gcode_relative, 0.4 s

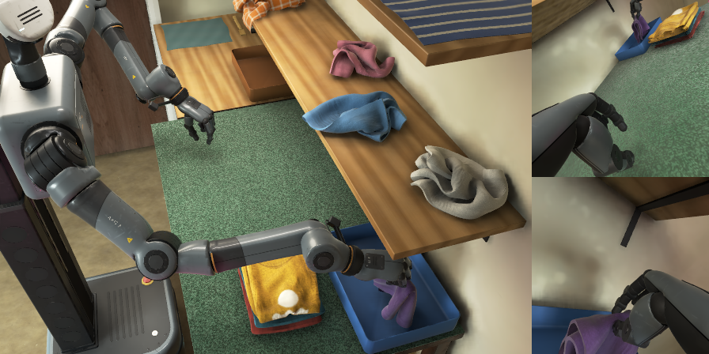R 762 -540 150, 53 1 -85, 74 -49 45, 0, tips 12 35 122, 24 55 123, 6 45 64, -14 43 56. L 435 149 104, 7 -6 -100, -82 57 -9, 17, tips 17 -23 123, 26 -70 125, 6 -44 75, -13 -40 67. Base. Camera 302 -1092 1070, 19 71 -68, 96 -28 -2

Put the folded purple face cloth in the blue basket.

T1 G91 G1 X-21.3 Y2.2 Z-14.3 A0.2 B5.2 C-0.1 S0.5
T1 M100 (index) -0.5 -1.4 0.1
